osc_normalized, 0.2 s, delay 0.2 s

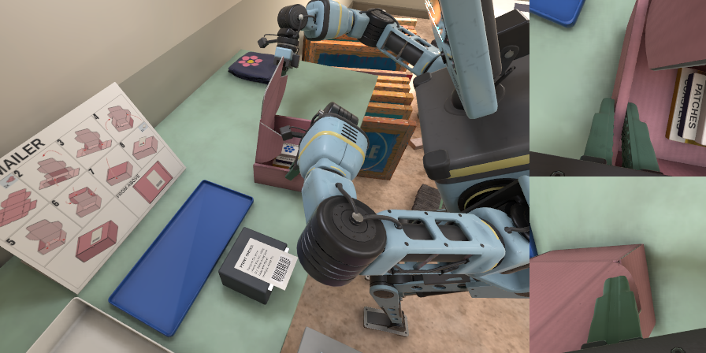R 602 -189 145, 6 51 -86, 3 -86 -51, 0. L 500 81 67, 43 0 -90, 1 -100 0, 9. Base. Camera 423 593 641, 19 -63 -75, -96 -27 -2

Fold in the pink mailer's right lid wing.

[-0.095, 0.102, -0.001, -0.135, -0.295, -0.064, 1.00, 0.000, 0.000, 0.000, 0.000, 0.000, 0.000, 0.89, 0.000, 0.000, 0.000]
